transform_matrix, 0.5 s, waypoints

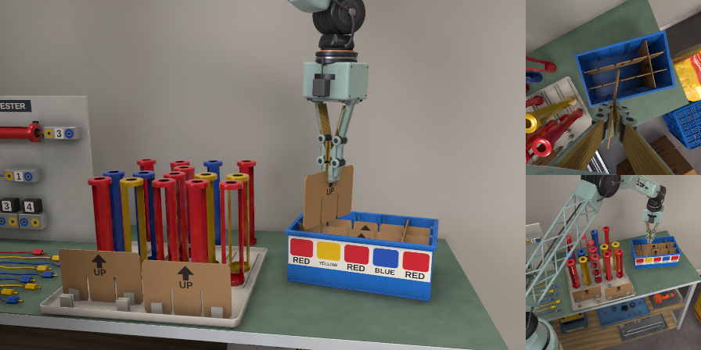R 967 -25 1075, -3 0 -100, 39 -92 -1, 1. Base. Camera 374 -948 1311, 41 89 -22, 91 -42 -1
matrix: 0.922 0.386 -0.027 0.967 0.386 -0.922 0.003 -0.025 -0.023 -0.013 -1.000 1.075; gripper: 0.001
base: 0.000 0.000 0.000

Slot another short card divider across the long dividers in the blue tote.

matrix: 0.708 0.706 -0.003 1.094 0.706 -0.708 -0.002 -0.034 -0.003 -0.001 -1.000 1.059; gripper: 0.000
